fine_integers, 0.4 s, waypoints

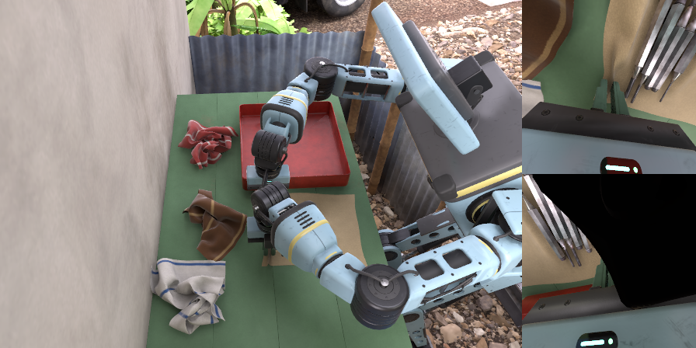R 578 -29 38, 1 1 -100, 100 0 1, 1. L 582 119 13, 0 -1 -100, -100 1 0, 9. Base. Camera 642 735 974, -4 -68 -73, -100 6 0
57820,-2896,3770,22244,22151,254,137,58213,11933,1327,22075,-22276,87,862,0,0,0

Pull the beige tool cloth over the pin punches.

57840,-2889,3759,22236,22160,242,62,58113,11933,1128,22075,-22276,87,303,7,1,-1
